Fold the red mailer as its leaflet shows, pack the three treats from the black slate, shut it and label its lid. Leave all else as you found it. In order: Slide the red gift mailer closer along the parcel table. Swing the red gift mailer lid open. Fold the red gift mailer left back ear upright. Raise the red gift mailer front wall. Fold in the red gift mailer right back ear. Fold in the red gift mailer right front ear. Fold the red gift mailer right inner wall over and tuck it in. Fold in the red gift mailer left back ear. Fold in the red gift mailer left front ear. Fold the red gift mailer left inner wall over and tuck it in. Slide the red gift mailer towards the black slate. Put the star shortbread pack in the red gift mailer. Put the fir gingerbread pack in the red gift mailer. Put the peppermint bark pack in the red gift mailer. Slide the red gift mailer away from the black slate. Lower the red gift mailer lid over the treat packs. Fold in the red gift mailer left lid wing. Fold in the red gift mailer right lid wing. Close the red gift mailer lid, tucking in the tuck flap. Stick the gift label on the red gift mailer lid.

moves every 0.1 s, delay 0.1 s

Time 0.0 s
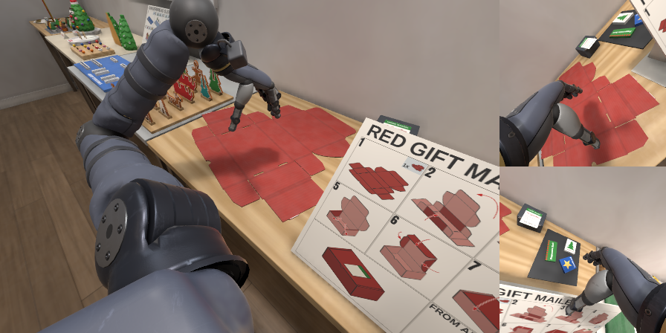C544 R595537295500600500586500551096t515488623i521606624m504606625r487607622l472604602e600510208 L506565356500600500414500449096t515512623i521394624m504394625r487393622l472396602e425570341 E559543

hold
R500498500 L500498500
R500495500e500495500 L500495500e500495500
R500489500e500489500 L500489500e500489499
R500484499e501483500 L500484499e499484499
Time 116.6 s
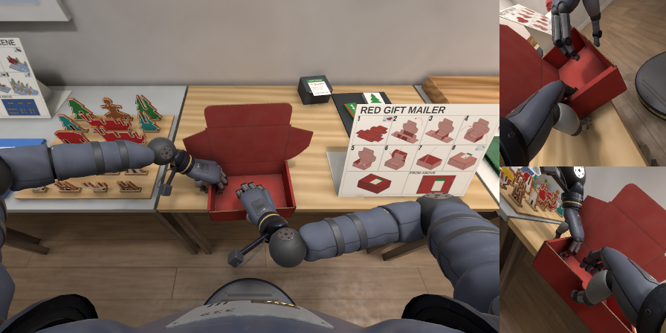C556 R500645312484592535462462584052t515514625i521580625m504580625r487580622l473583609e597601289 L472658332500600500400500496026t514473624i521433626m504433626r487432622l472431609e391573293 E500556

Re484469531
Re480468530
Re477467528
Re474467525
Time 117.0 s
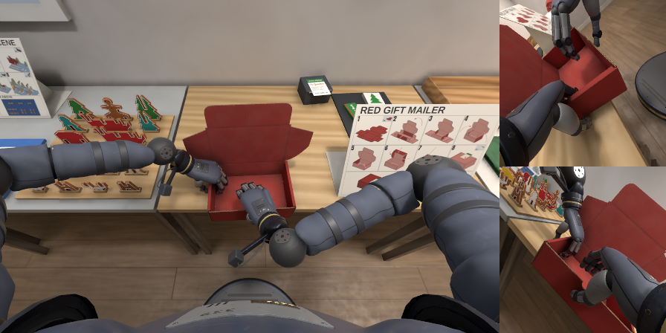C556 R500645312484592535462462584052t515514625i521580625m504580625r487580622l473583609e590588302 L472658332500600500400500496026t514473624i521433626m504433626r487432622l472431609e391573293 E500555

Re471466523
Re467465521
Re474474514
R500500500
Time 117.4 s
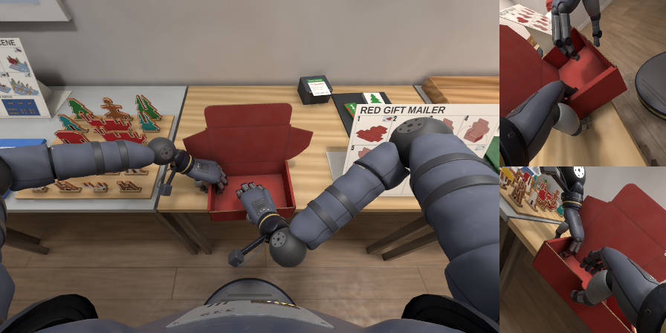C556 R500645312484592535462462584052t515514625i521580625m504580625r487580622l473583609e578573313 L472658332500600500400500496026t514473624i521433626m504433626r487432622l472431609e391573293 E500556

hold
hold
hold
hold
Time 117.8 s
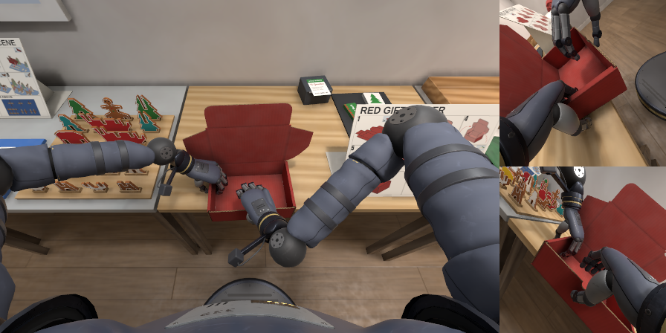C556 R500645312484593534462462584052t515514625i521580625m504580625r487580622l473583609e575570314 L472658332500600500400500496026t514473624i521433626m504433626r487432622l472431609e391573293 E500556

hold
hold
B501500500
B502500500
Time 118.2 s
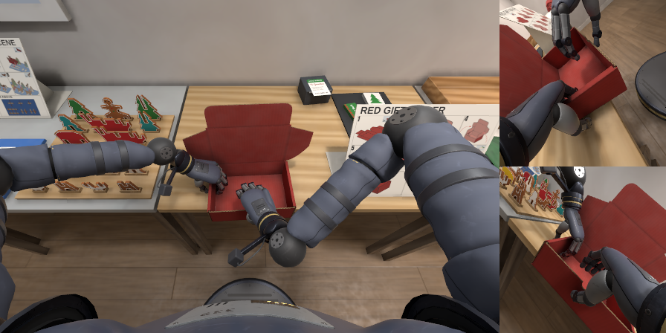C556 R500645312484593534462462584052t515514625i521580625m504580625r487580622l473583609e576570314 L472658332500600500400500496026t514473624i521433626m504433626r487432622l472431609e391573293 E500556

B502500500
B502500500
B503500501
B504500501
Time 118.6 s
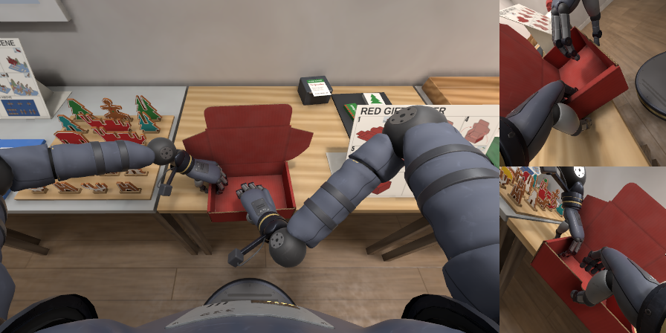C556 R500645312484593534462462584052t515514625i521580625m504580625r487580622l473583609e576570314 L472658332500600500400500496026t514473624i521433626m504433626r487432622l472431609e391573293 E500556

B504500500
B504500500
B504500500
B504500500
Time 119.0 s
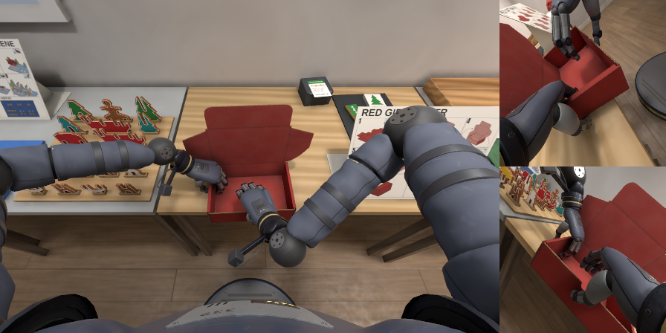C556 R500645312484593534462462584052t516513625i521580625m504580625r487580622l473583609e575570314 L472658332500600500400500496026t514473624i521433626m504433626r487432622l472431609e391573293 E500556

Rt499500499 B505500500
B505500500
B505500500
B505500500
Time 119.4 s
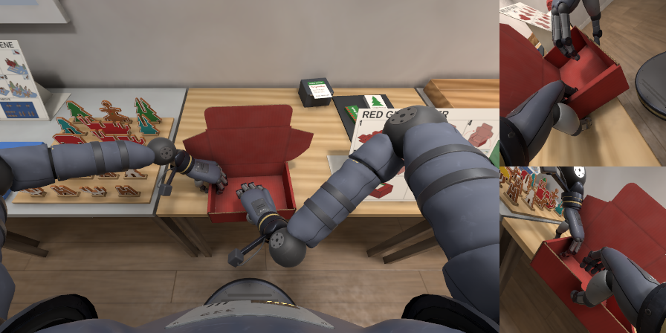C556 R500645312484593534462462584052t515513624i521580625m504580625r487580622l473583609e575570314 L472658332500600500400500496026t514473624i521433626m504433626r487432622l472431609e391573293 E500556

B506500500
B506500500
Rt500501501 B505500500
B505500500
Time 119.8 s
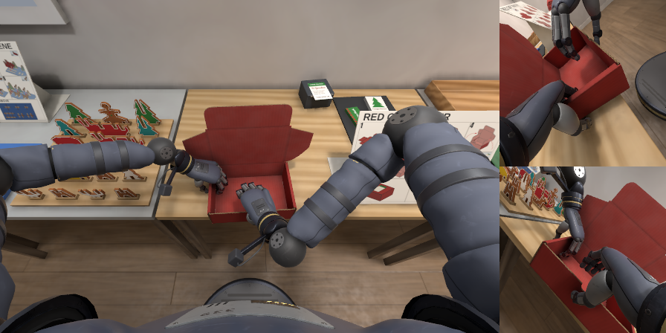C556 R500645312484593534462462584053t515512624i521580625m504580625r487580622l473583609e575570314 L472658332500600500400500496026t514473624i521433626m504433626r487432622l472431609e391573293 E500556

Rt500502501 B505500500
B506500500
B505500500
B505500500
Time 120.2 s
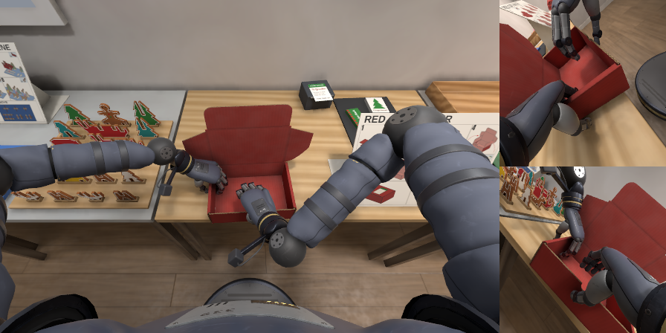C556 R500645312484593534462462584052t515513625i521580625m504580625r487580622l473583609e575570314 L472658333500600500400500496026t514473624i521433626m504433626r487432622l472431609e391573293 E500556

B505500500
Rt500501499 B505500500
B504500500
B503500500
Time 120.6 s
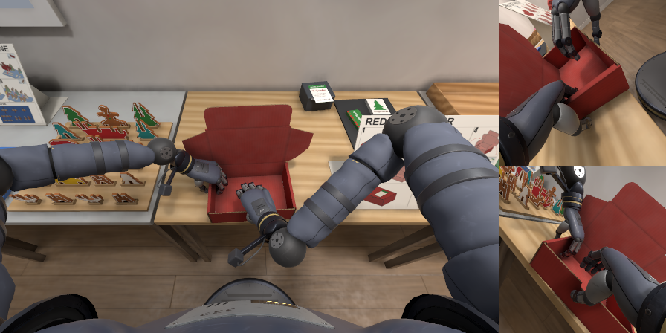C556 R500645312484593534462462584052t515514625i521580625m504580625r487580622l473583609e575570314 L472658332500600500400500496026t514473624i521433626m504433626r487432622l472431609e391573293 E500556

Rt499501500 B503500500
B503500500
Rt500499500 B503500500
hold
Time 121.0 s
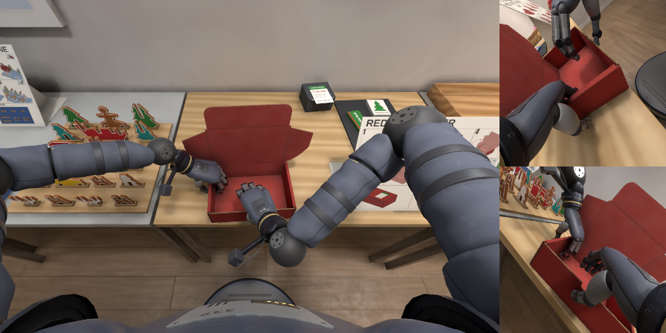C556 R500645312484593534462462584051t515514624i521580625m504580625r487580622l473583609e575570314 L472658332500600500400500496026t514473624i521433626m504433626r487432622l472431609e391573293 E500556

B502500500
hold
Rt500501500
hold
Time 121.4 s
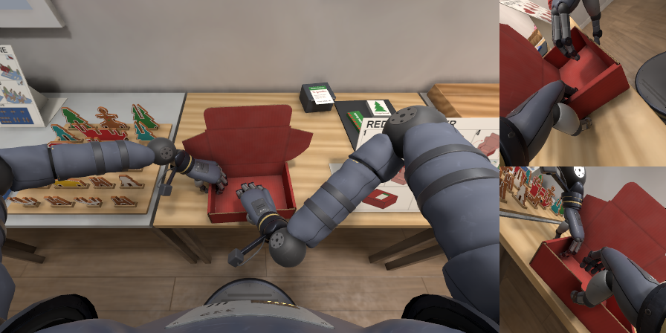C556 R500645312484593534462462584053t515512624i521580625m504580625r487580622l473583609e575570314 L472658332500600500400500496026t514473624i521433626m504433626r487432622l472431609e391573293 E500556

B501500500
B502500500
B504500500
B506500500
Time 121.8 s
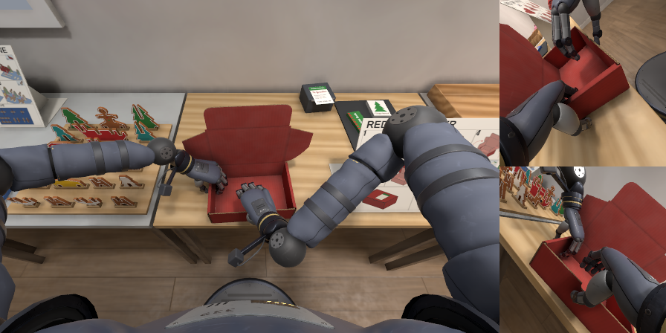C556 R500645312484593534462462584052t515513624i521580625m504580625r487580622l473583609e575570314 L472658333500600500400500496026t514473624i521433626m504433626r487432622l472431609e391573293 E500556

B507500500
B508500500
B509500500
B510500501
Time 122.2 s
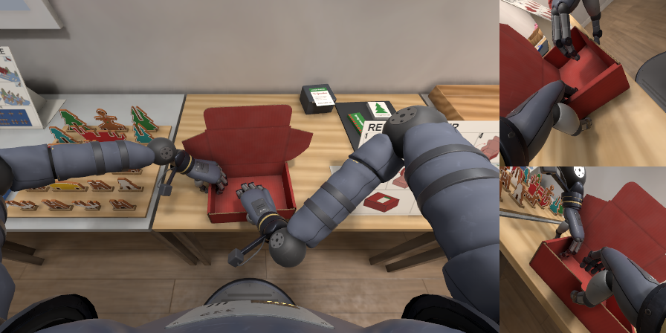C556 R500645312484593534462462584052t515513624i521580625m504580625r487580622l473583609e575570314 L472658332500600500400500496026t514473624i521433626m504433626r487432622l472431609e391573293 E500556

Rt500502501 B510500501
B510500500
B510500500
B510500500
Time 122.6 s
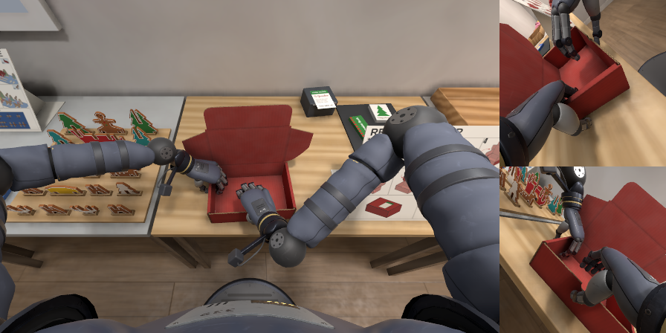C556 R500645312484593534462462584052t515513625i521580625m504580625r487580622l473583609e576570314 L472658332500600500400500496026t514473624i521433626m504433626r487432622l472431609e391573293 E500556

B509500500
Rt499501499 B508500500
B507500500
B506500500
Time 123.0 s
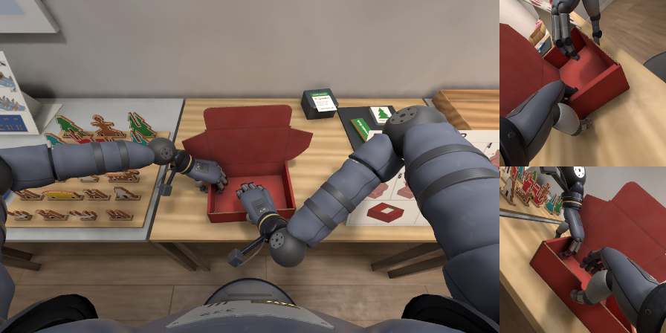C556 R500645312484593534462462585051t515514625i521580625m504580625r487580622l473583609e575570314 L472658332500600500400500496026t514473624i521433626m504433626r487432622l472431609e391573293 E500555

B505500500
hold
Rt500499500
B501500500
